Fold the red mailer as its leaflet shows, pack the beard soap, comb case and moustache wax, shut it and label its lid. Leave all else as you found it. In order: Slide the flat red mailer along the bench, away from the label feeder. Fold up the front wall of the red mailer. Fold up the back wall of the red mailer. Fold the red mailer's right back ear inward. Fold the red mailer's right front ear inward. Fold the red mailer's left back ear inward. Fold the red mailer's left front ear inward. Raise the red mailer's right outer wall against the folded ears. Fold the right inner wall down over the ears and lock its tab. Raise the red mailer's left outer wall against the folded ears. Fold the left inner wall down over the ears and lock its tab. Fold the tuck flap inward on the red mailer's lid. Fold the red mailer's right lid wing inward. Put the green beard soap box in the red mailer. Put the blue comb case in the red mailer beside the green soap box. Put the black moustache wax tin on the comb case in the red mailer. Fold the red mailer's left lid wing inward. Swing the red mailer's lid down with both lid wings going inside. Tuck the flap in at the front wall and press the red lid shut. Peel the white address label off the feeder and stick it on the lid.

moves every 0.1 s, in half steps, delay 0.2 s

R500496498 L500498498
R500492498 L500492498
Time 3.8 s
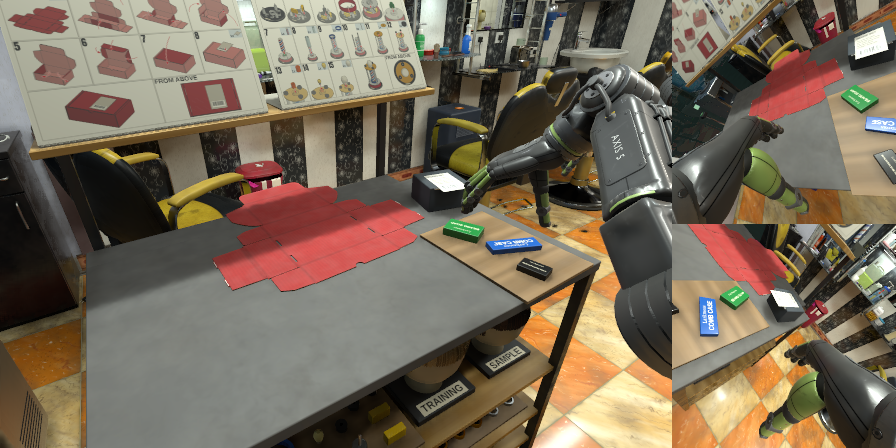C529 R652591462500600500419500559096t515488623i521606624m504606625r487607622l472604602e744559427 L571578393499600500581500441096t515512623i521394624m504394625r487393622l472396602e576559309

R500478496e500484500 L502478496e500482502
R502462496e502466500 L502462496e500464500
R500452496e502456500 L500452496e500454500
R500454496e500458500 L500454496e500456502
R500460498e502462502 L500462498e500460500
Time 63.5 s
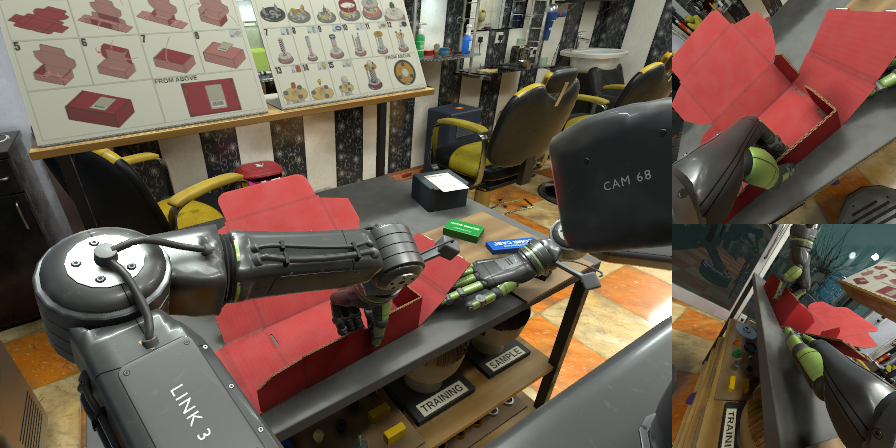C529 R566632392465593496407464489026t556604574i527640601m504650606r483645598l460624584e666585359 L513618366507599489541487410000t515465624i521452625m504454624r488455621l473451609e454550312

R460474498500476502500m501505494
R500492498500482500500i500503496m501505493
R560512498500492498500i500501498m501506492
R595510484501496494500i500499501m502505492 Lt502472488m501506497
R599488464505494489500m502504492
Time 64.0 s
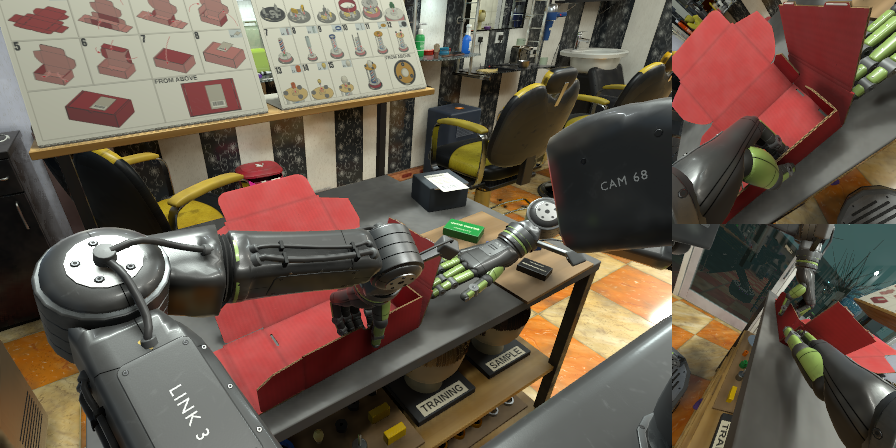C529 R562626393467594488412465469029t556604574i526645595m503650606r483645598l460624584e658593367 L513618366508599488541486410000t515466624i521453625m504454624r488455621l473451609e454550312

R576454454507492485500m501501497
R544422457506488481500m499500499 Lm499507496
R501408468506496479500m499500501
R466404479504508479500m499500501
R438408486504518479500e455542571
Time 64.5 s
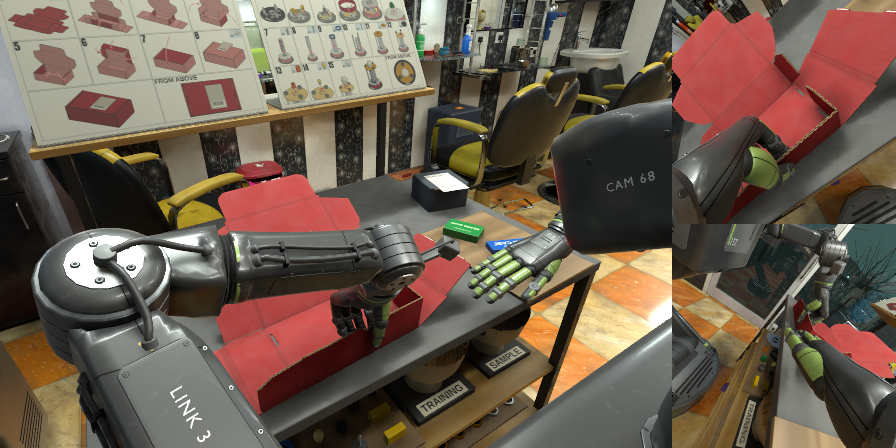C529 R582616384479597492411477461030t556604574i526643597m505654601r483645598l460624584e670578354 L513618366507599489542487410000t516465624i522452625m504454624r488455621l473451609e454550312

R425412492504526479500
R419416494504530481500
R419416494504530483500
R443440496503522488500
R476474496
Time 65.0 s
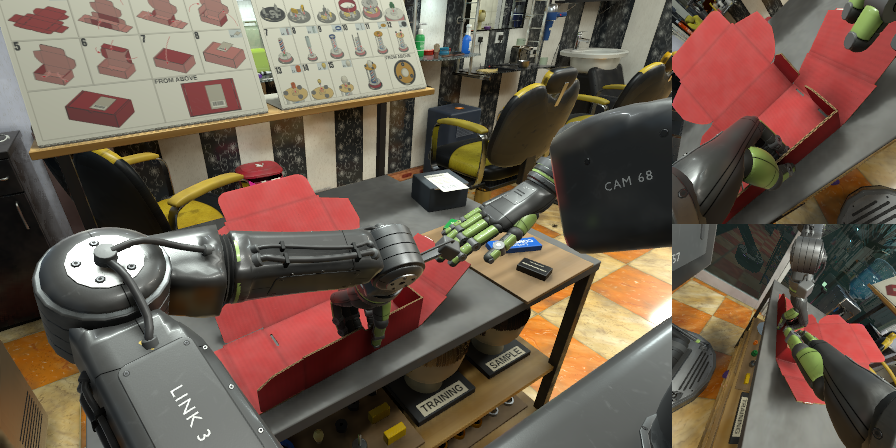C529 R566592381496600499402496481030t556604574i526643597m504653602r483645598l460624584e654586372 L513618366507599489541487410000t515466624i522452625m503454624r488455621l473451609e454550312

L500504496
hold
Rl500500499
Rt505496502i500497503m500499501
Rt521476515i498488513m500491509r500497503
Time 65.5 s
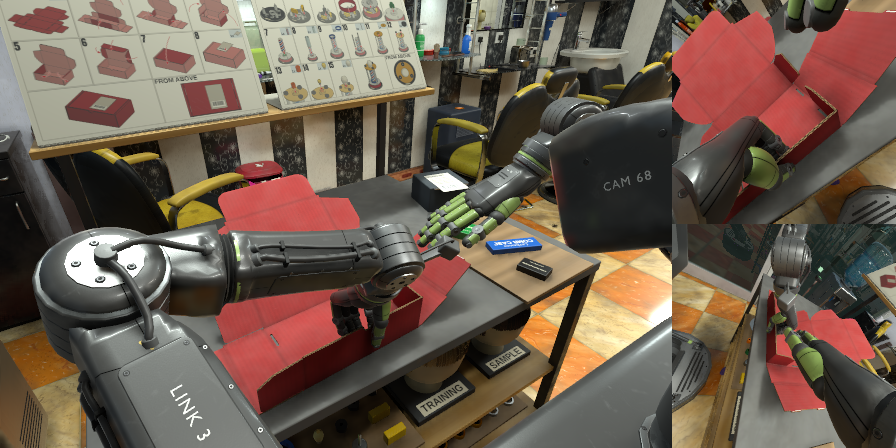C529 R561587381500600500401500488030t556604574i526643597m504653602r483645598l460624584e643584381 L513618366507599489541486410000t515466624i522452625m503454624r488455621l473451609e454550312

Rt519447533i496479519m500480516r502487512l502498503
Rt494420545i495471521m500462520r503476518l506491510
Rt448408537i496473516m500466514r504475517l509488512
Rt447433519i498483509m500475508r503477512l509486512
Rt459466504i500492504m500488502r502485506
